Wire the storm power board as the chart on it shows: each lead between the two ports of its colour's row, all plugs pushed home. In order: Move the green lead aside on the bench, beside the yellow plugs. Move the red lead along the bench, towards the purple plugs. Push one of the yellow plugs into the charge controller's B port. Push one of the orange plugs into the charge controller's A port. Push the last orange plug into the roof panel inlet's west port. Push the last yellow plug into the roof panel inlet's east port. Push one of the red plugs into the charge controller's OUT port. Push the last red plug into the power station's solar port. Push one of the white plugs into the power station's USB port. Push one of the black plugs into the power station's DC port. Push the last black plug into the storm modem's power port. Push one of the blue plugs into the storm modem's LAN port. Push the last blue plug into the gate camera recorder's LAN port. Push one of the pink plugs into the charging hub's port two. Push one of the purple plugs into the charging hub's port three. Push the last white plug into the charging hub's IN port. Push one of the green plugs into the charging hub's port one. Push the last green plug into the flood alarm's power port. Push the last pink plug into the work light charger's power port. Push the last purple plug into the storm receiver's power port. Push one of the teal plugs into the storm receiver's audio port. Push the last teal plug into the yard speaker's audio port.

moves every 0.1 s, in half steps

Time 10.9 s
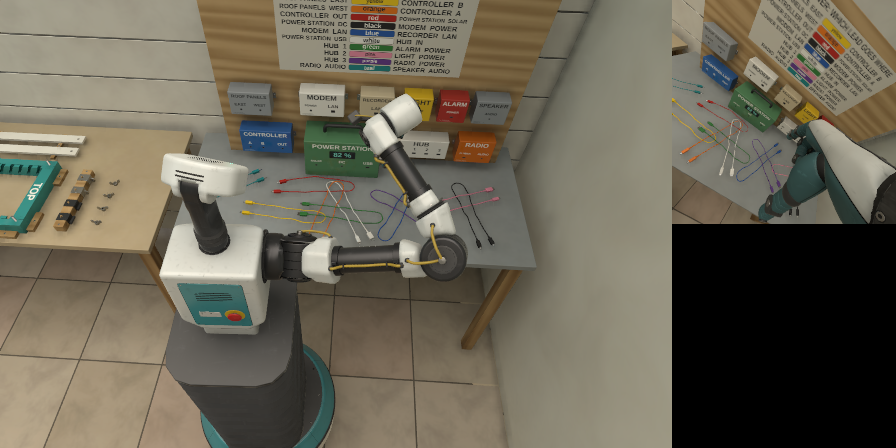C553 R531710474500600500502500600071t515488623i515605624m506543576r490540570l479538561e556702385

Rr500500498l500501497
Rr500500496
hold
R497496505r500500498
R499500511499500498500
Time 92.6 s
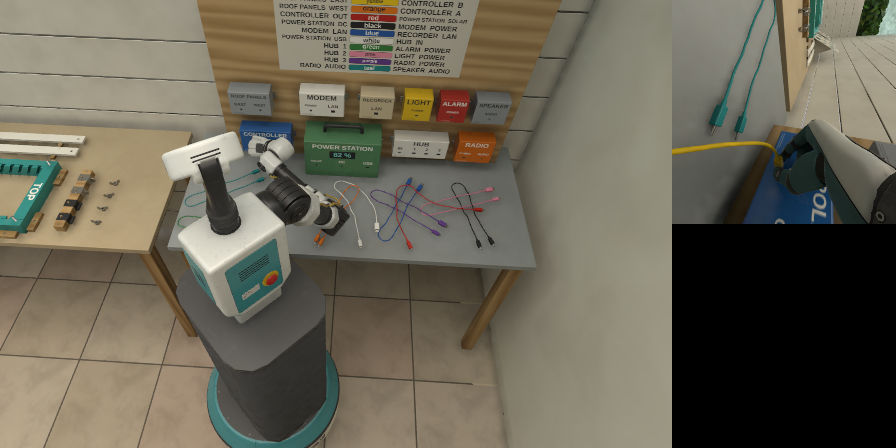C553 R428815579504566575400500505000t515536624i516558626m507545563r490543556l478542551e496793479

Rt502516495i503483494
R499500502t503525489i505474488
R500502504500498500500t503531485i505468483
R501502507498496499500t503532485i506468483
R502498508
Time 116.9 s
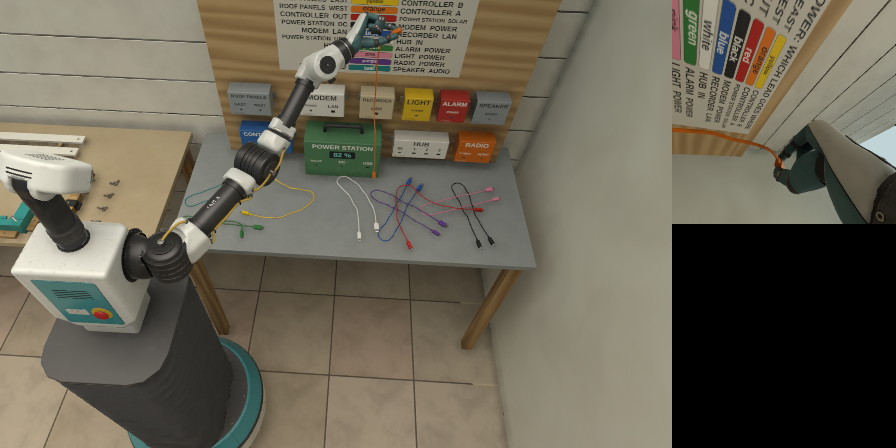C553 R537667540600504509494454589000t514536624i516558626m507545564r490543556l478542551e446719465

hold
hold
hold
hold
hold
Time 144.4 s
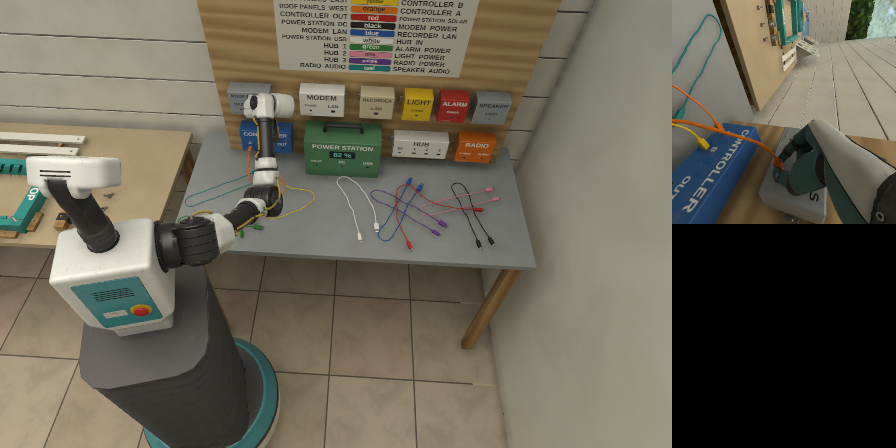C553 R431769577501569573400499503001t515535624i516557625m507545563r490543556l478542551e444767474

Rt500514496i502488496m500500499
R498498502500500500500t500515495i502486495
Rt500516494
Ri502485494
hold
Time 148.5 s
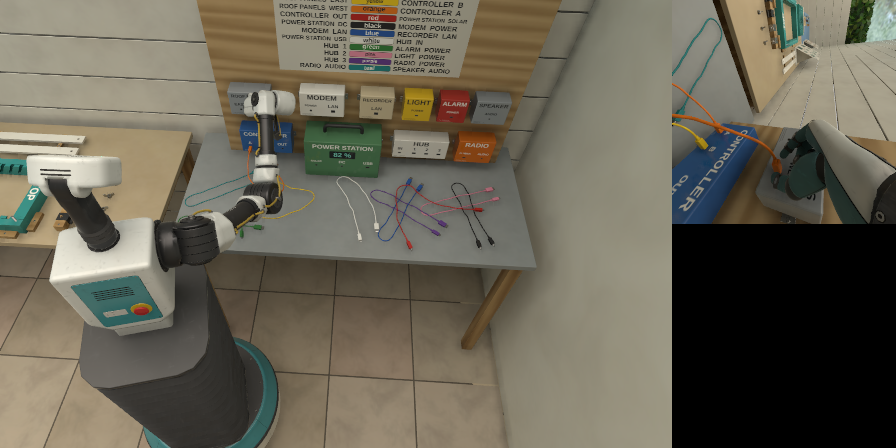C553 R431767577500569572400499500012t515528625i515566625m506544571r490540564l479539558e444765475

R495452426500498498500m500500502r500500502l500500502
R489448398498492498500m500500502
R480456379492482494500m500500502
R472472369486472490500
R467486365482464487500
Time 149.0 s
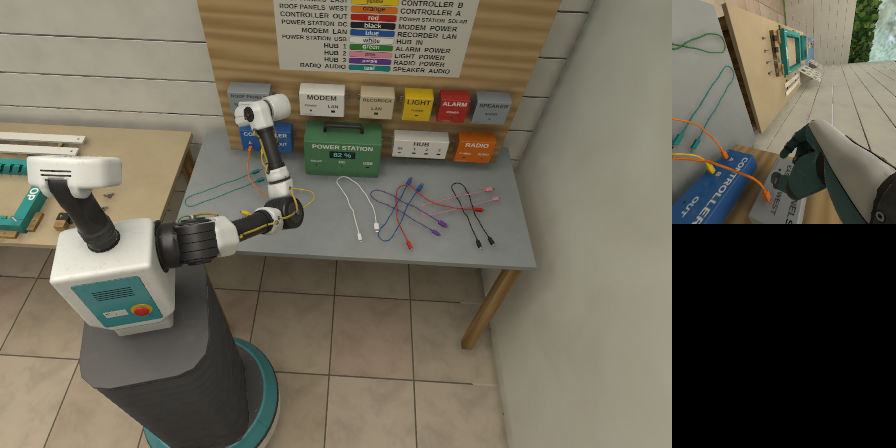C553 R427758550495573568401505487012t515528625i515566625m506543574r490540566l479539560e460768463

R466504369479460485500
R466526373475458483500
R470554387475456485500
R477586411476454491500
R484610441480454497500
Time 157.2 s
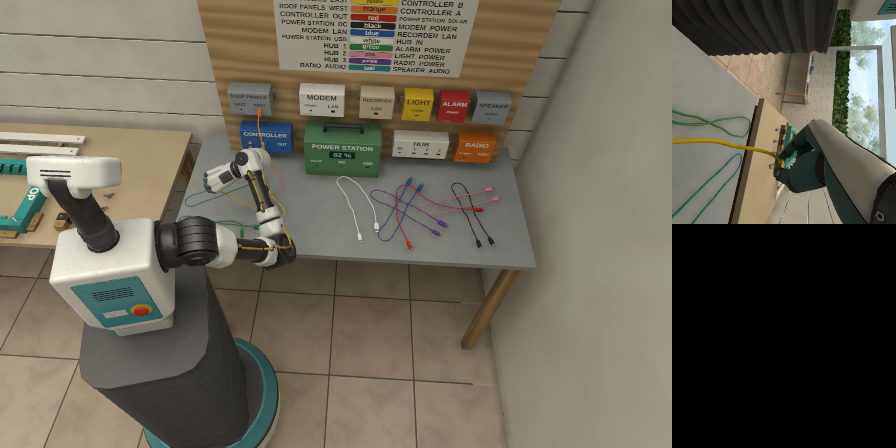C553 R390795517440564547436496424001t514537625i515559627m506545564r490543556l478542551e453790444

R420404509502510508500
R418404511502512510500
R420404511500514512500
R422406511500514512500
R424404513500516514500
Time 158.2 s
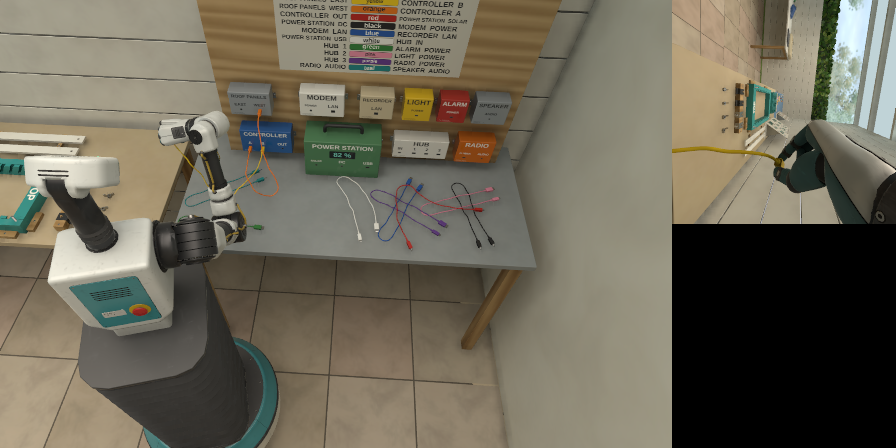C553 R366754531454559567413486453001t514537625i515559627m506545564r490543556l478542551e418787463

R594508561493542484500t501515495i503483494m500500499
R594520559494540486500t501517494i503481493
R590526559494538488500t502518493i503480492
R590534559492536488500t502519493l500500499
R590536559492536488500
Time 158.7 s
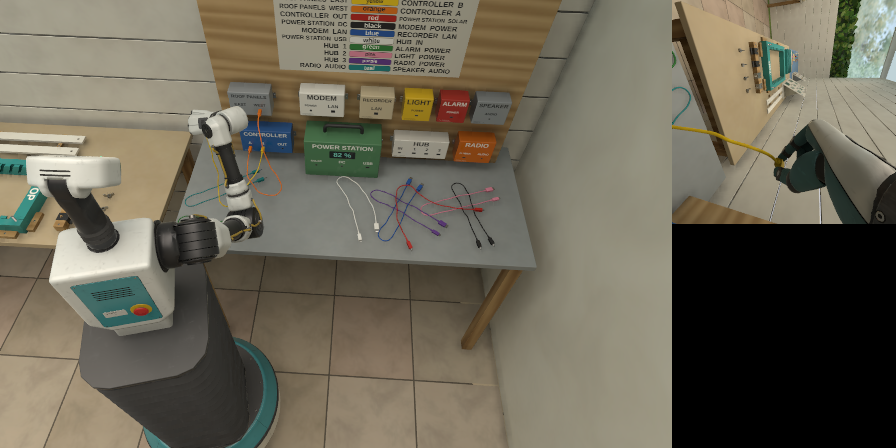C553 R391760547485567573401494485000t514537624i516559627m506545563r490543556l478542551e430784465

R590538559492536490500t502518494
R584536561494534492500
R568526568496528494500
R547516574498520496500
R524508571
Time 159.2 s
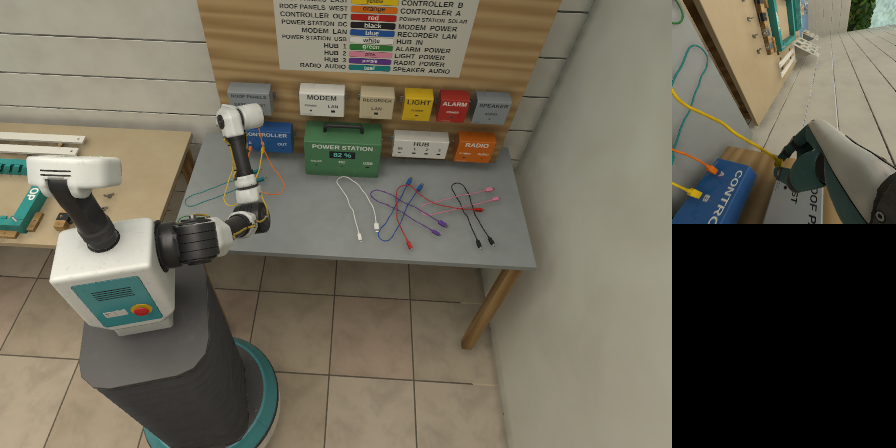C553 R412768564507572569401499511000t514537625i516558627m506545563r490543556l478542551e434780468

R508502560500504498500
R499496532
R498494510
Rt502516494i502482493
Rt502510497i502488496r500500499
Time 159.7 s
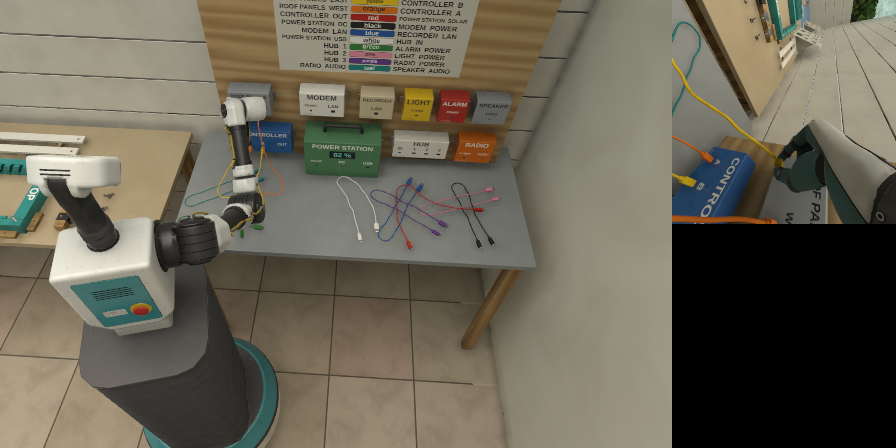C553 R413769572509572569401500513000t514537625i516559626m506545563r490543556l478542551e431775472

Rt502509498i502489497
R496496498t502510497l500500501
Rt501510497m500500501r500500501
hold
hold
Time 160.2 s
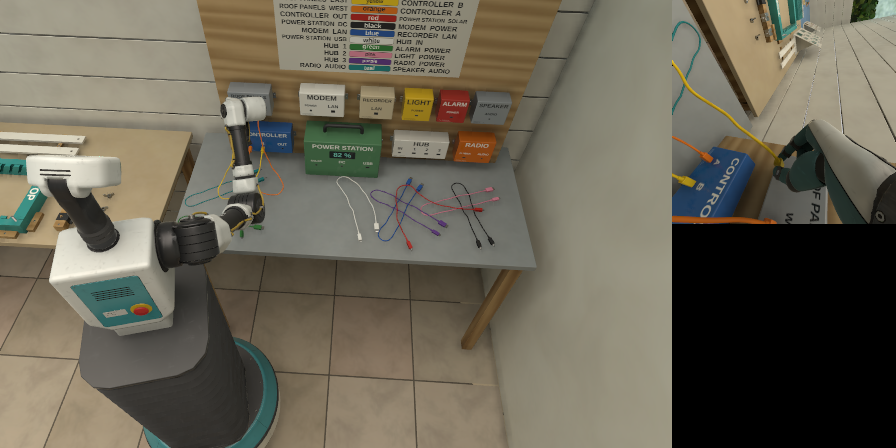C553 R413769572509572569401500513000t515537625i516559627m506545563r490543556l478542551e431775472

hold
hold
hold
hold
hold
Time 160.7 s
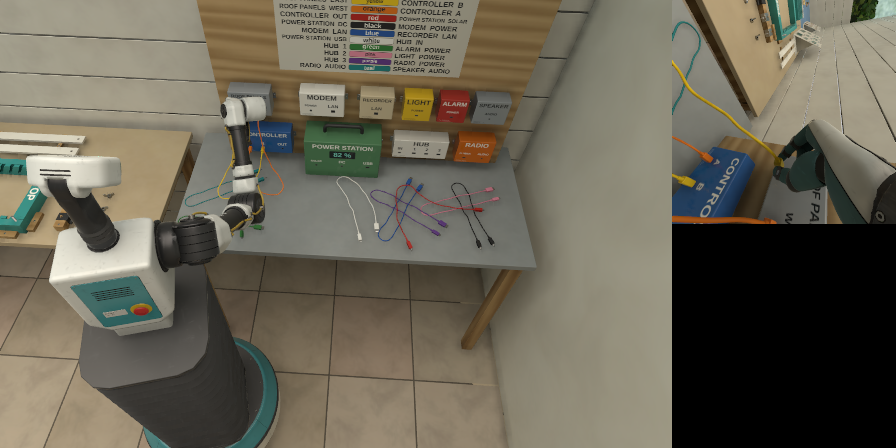C553 R413769572509572569401500513000t515537625i516559627m506545564r490543557l478542551e431775472

R500494504502492500500
R502492510504484500500
R504492512504486500500
R502496510
R498496506
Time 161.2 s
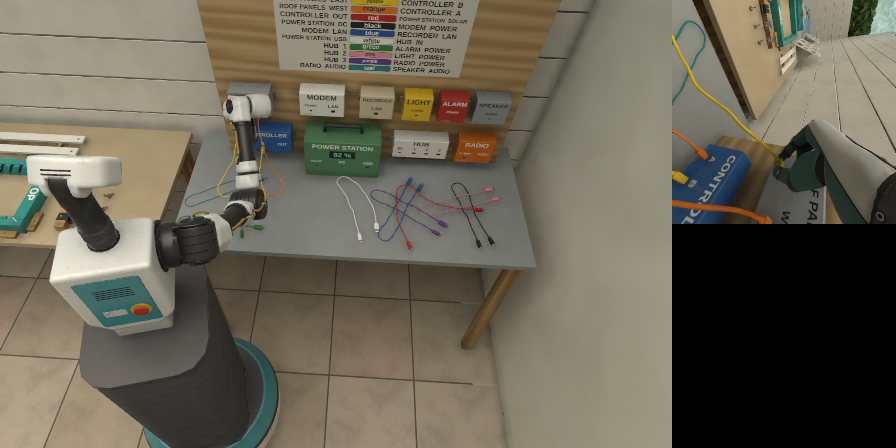C553 R414769575504570571400500505000t515537625i516559627m506545564r490543557l478542551e432772474

R496496502
hold
R498496498
hold
hold
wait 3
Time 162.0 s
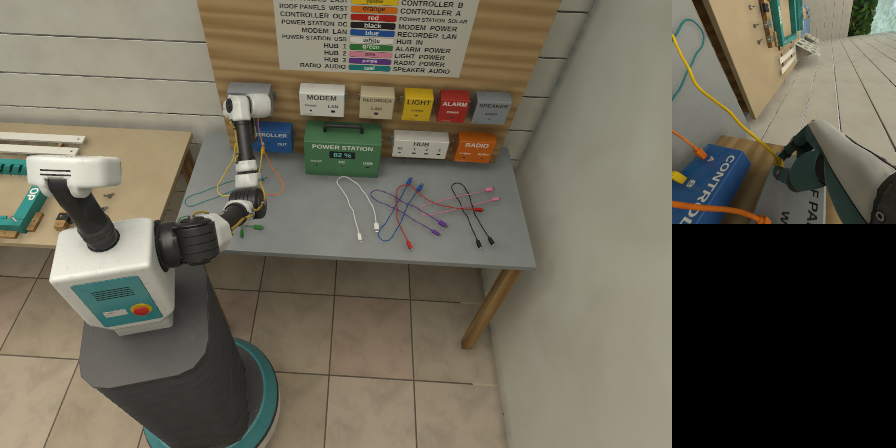C553 R414768576504570571400500505000t515537625i516559627m506545564r490543557l478542551e432772475

R498496502500502498500
R498496506502504498500
R498496510
R500496508500498500500
R500494508
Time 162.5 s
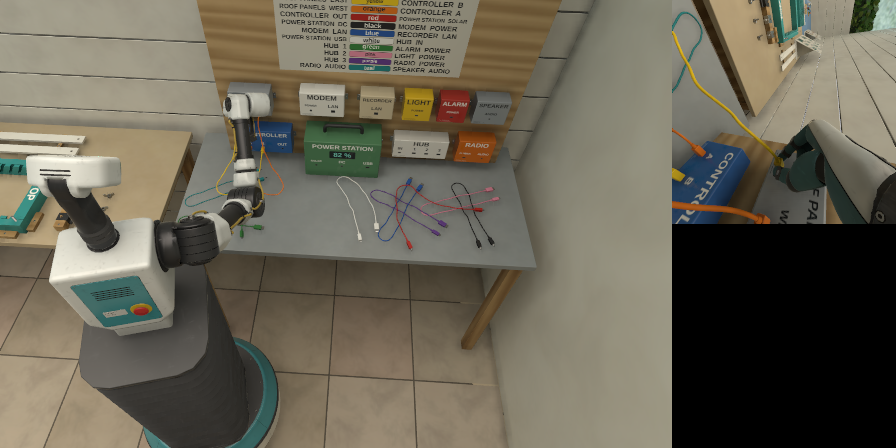C553 R414769578505570571400501507000t515537625i516559627m506545564r490543557l478542551e431771476

R500494506500496500500
Rt499509497l501500500
Rt499511496i502487495
Rt499513496i502485495m500500499r500500499
Rt499515495i502484494
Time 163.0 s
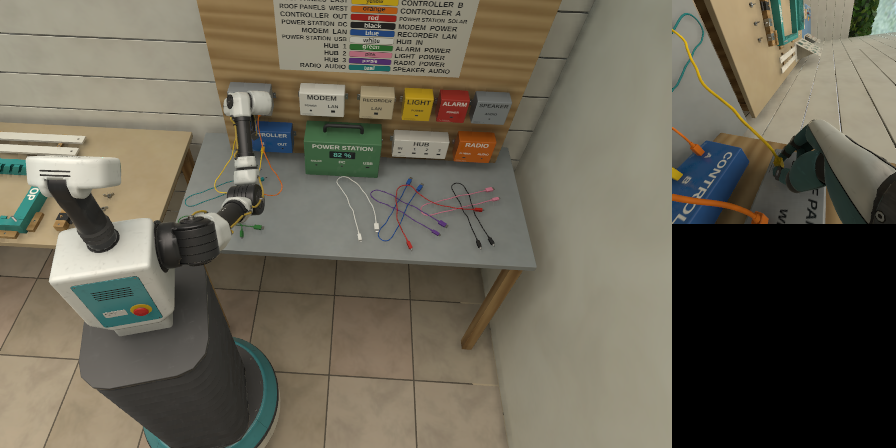C553 R414768578503570571400501504000t515537625i516559626m506545564r490543557l478542551e431769477

Rt500517494i503482494
Rt500518493i503481492
Rt500519493i503480492
R498498502t502528487i505471486
R498500506500498500500t503532484i507467483
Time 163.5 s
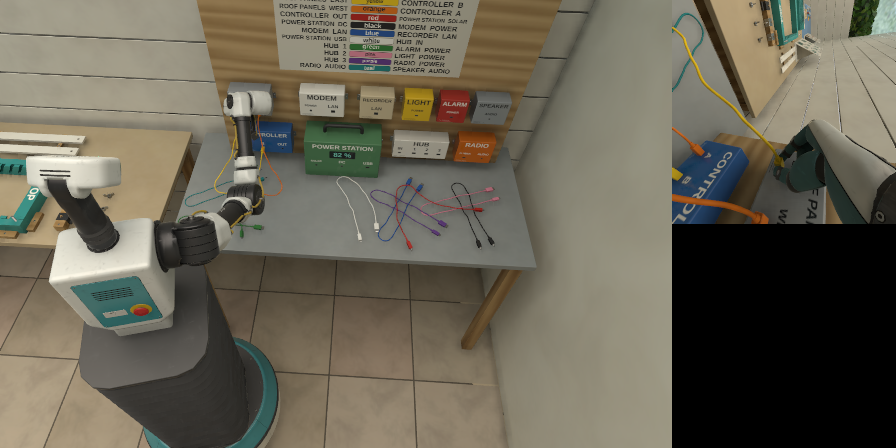C553 R414768579503570571400501504000t515537624i516558626m507545563r490543556l478542551e431769477

R498498508t503532484i507466483
R498498512500498500500i507466482
R499498516500498500500t502531485
R501498518500498500500
R501498518
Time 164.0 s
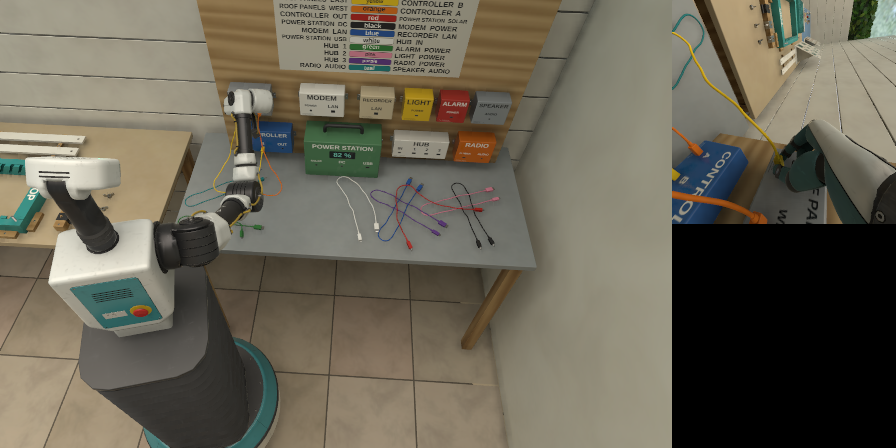C553 R414768580502571571400500502000t517539624i516559626m507545563r490543556l478542551e430767478

hold
hold
hold
hold
R498498502500500500500
hold
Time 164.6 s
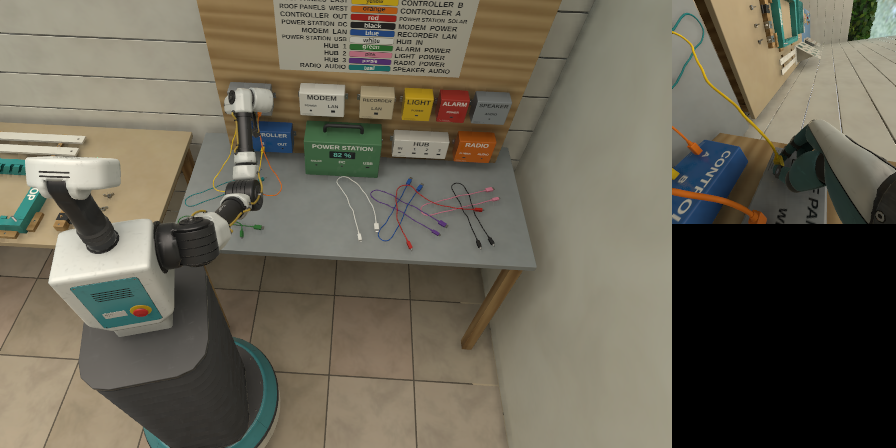C553 R414768581501571571400500502000t517539624i516559626m507545563r490543556l478542551e430766479

hold
hold
Rt500530485i507465481
R498496498500500500500
hold
hold
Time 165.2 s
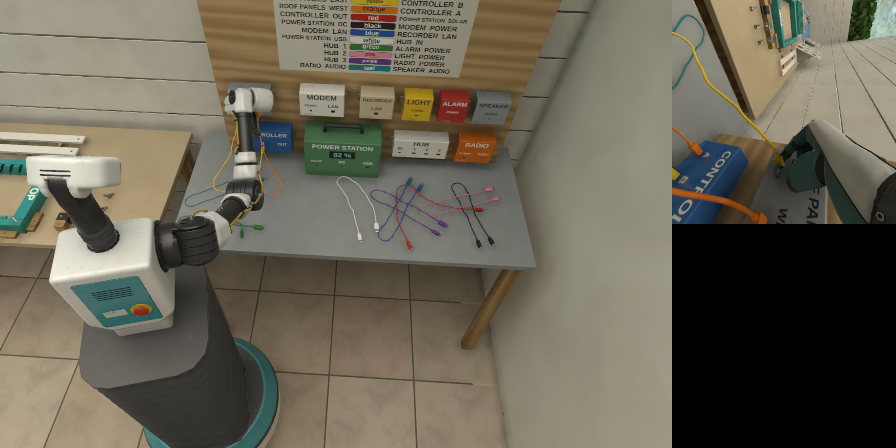C553 R414769581501571570400500501000t516538624i516558626m507545563r490543556l478542551e430766478

R498496500
hold
R498496496
hold
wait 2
Rt499519492i504478491
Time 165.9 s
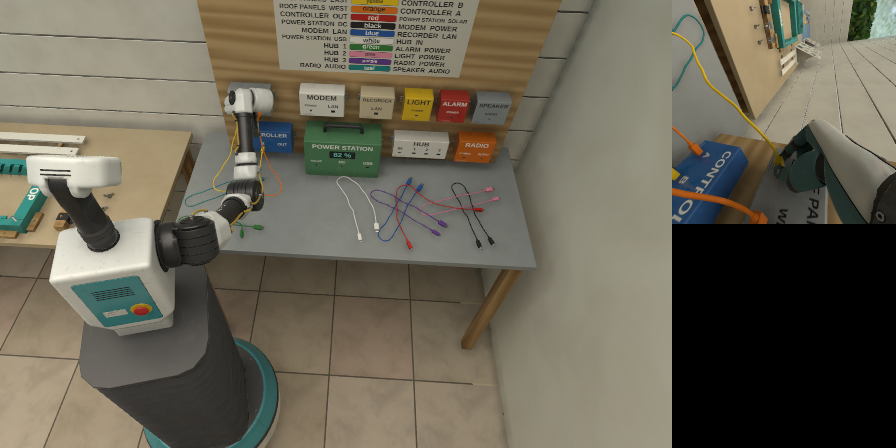C553 R414769580501571570400500502000t515538624i516559626m507545563r490543556l478542551e430767478

Rt500503499i501496499
Rt500498500i500502500
Rt500497500i499504500
R498496498t500493500i499507499m500500502r500499501l500499501
Rt500490500i499508499m500501504r500498504l500500503
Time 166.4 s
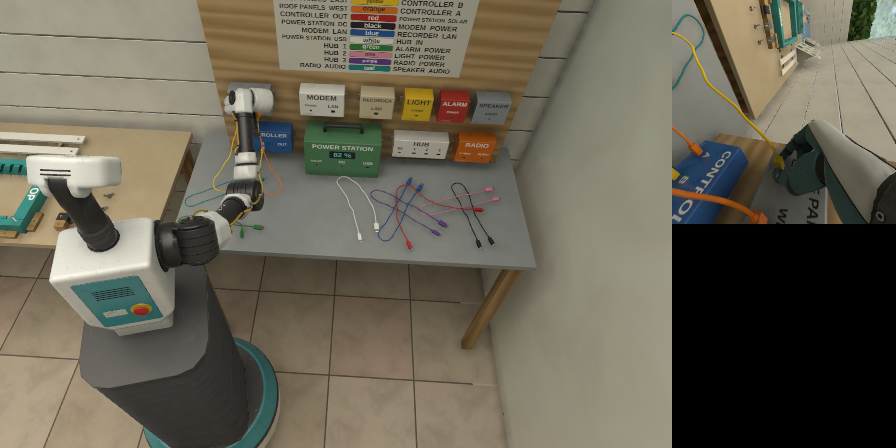C553 R414769580501571570400500502004t515534624i515563626m507545563r490543556l478542551e430767478

Rt500493500i500504499m500500505l500498505
Rt500497500m500498508r500499507l500499503
R498492492i500498500m500498506l501498504
R497482478502502498500m500500503r500500504
R501468456m500500502r500500502l501499503
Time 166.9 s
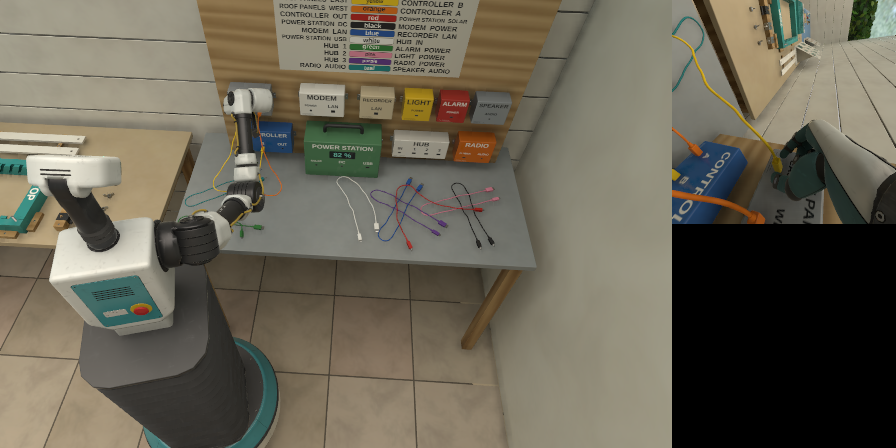C553 R413767578502571571400501502012t515528624i515566626m507544572r490541565l479539558e431768478

R504454428500504498500m500500502r500500502
R521450411498510498500
R553458410494522496500l500500501
R585470423490534494500
R606482440488546494500
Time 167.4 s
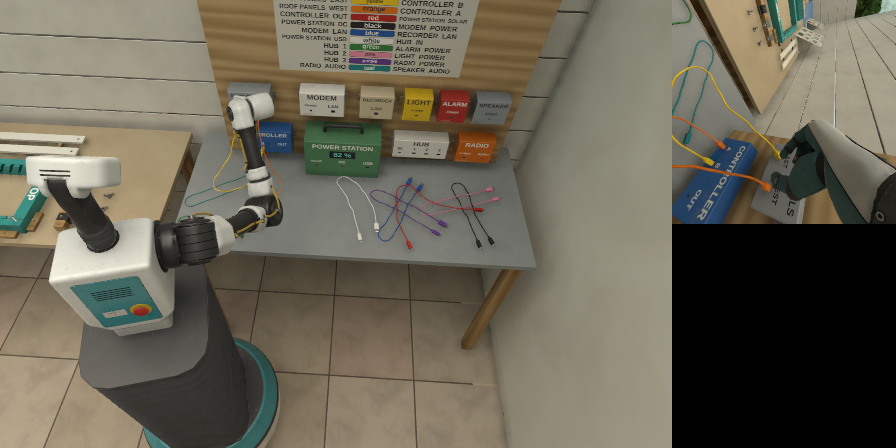C553 R426758559517573566402504520012t515528624i515566626m507543574r490541566l479539560e444774469

R617490454488552494500
R617500460488556496500
R613510462488558496500
R603526460490562498500
R589540459492562500500
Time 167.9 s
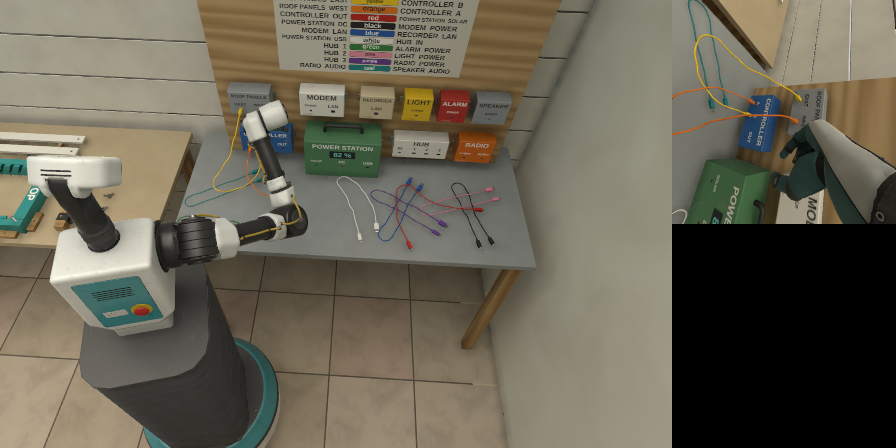C553 R456762548546578542424510564012t515528624i515566626m507543574r490541566l479539560e463771458

R569552458492562504500
R553562456494562508500
R540570453496562510500
R532572451498560508500
R526570453498556508500
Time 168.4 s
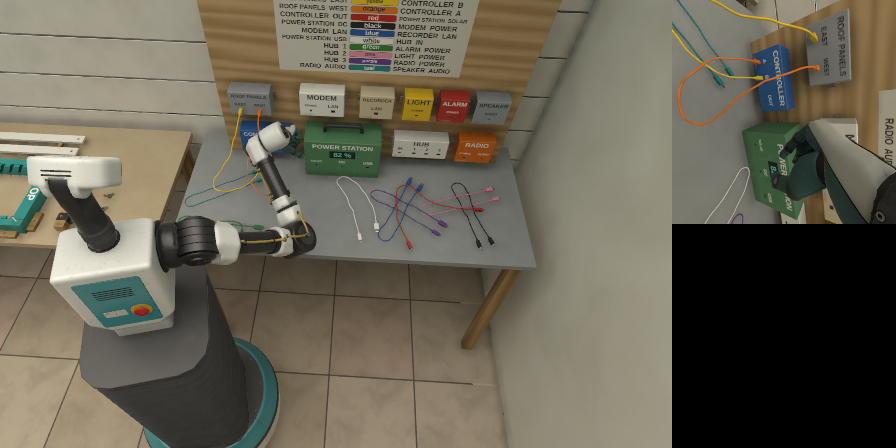C553 R469779536555583512465509593012t515528624i515566626m507543574r490541566l479539560e470776445

R521562459500548508500
R517550465502538506500
R513536472502528504500
R505518484500516502500
hold
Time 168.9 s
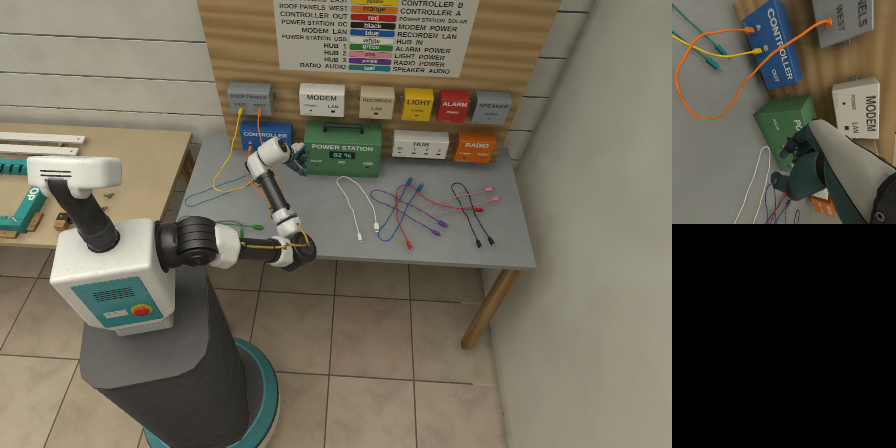C553 R472789529552585499490507599012t515528624i515566626m507543574r490541566l479539560e470781437

hold
hold
hold
hold
B499496500
B498489500
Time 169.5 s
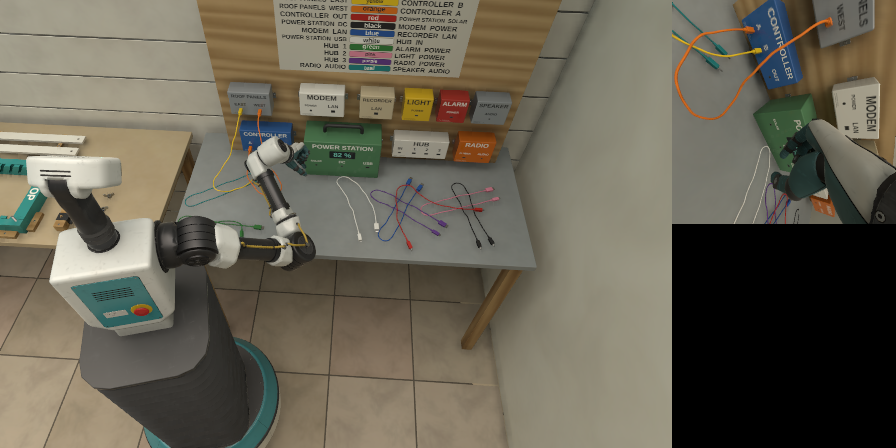C553 R473789529553585499490507599012t515528624i515566626m507543574r490541566l479539560e470781438

B496480500
B493472500
B491464500
B491459500
B491458500
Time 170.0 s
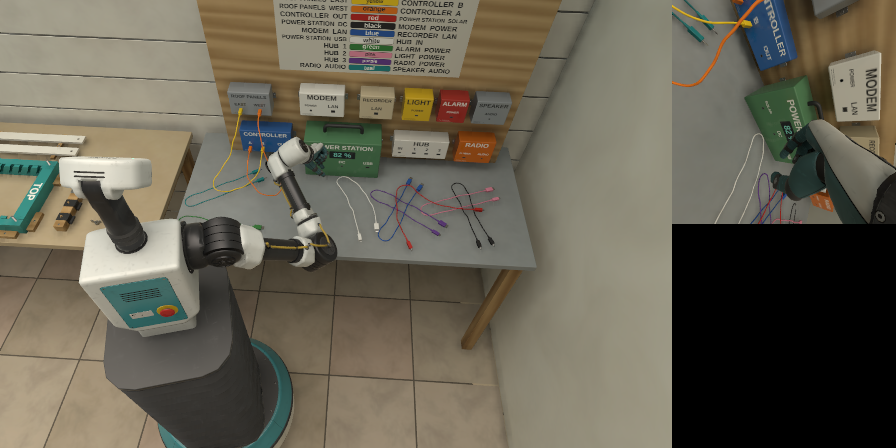C553 R491789529552585499490507599012t515528624i515566626m507543574r490541566l479539560e486780437

B491458500
B491461500
B492466500
B493473500
B496482500
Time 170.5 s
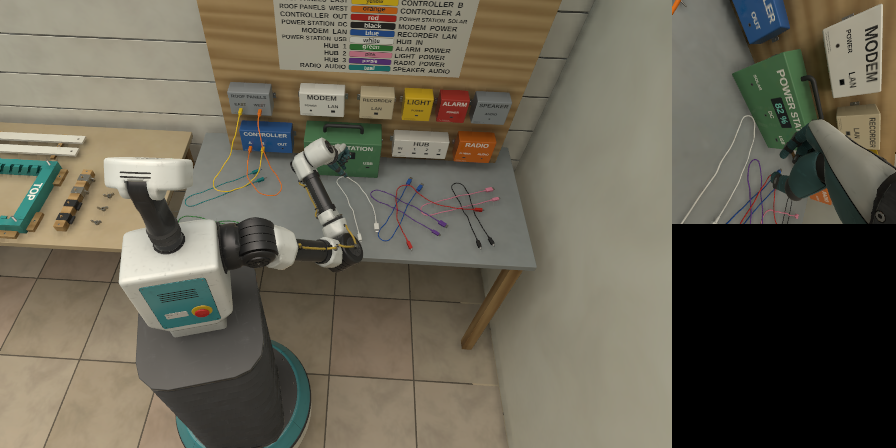C553 R508789528552585499490507599012t515528624i515566626m507543574r490541566l479539560e504781437

B498491500
hold
hold
hold
hold
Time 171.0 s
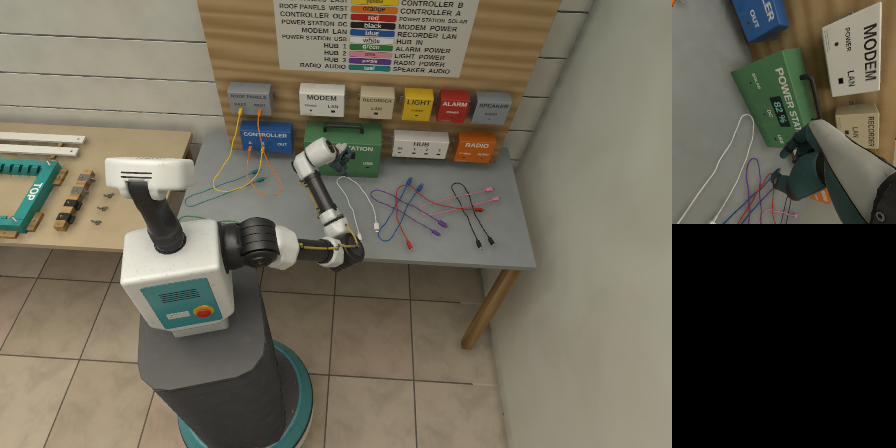C553 R508789528552585499490507599012t515528624i515566626m507543574r490541566l479539560e506781437

hold
hold
hold
hold
R516504487500512500500
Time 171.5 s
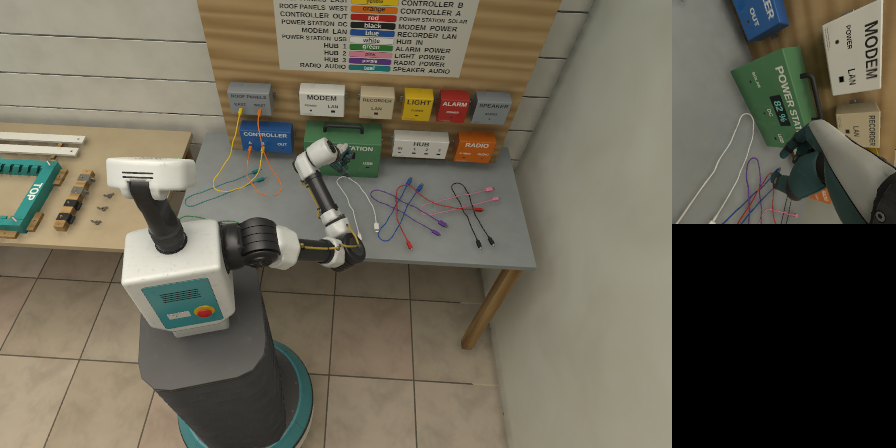C553 R509789528552585499490507599012t515528624i515566626m507543574r490541566l479539560e506781437

R539516475498528500500
R561524462498542502500
R571528456498550502500
R578530449500554500500
R582534445500558500500
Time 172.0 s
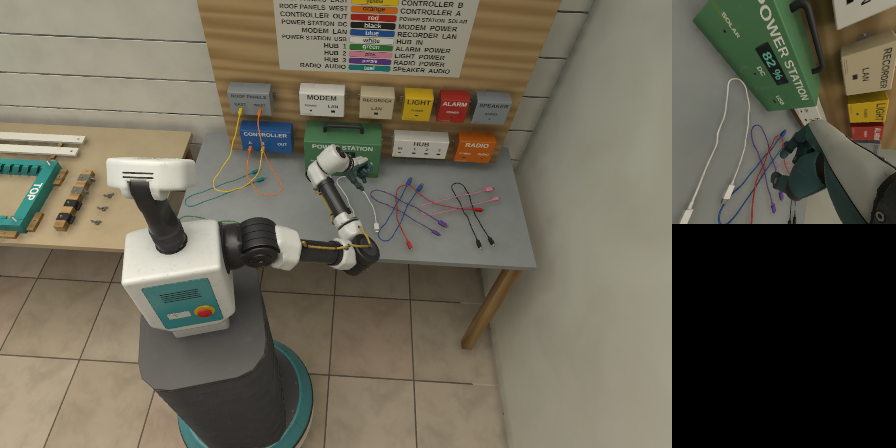C553 R524796519548586480524509597012t515528624i515566626m507543574r490541566l479539560e516774431

R586534443502560498500
R584534441502560498500
R584534439502560496500
R584532437502560496500
R580530435504560496500
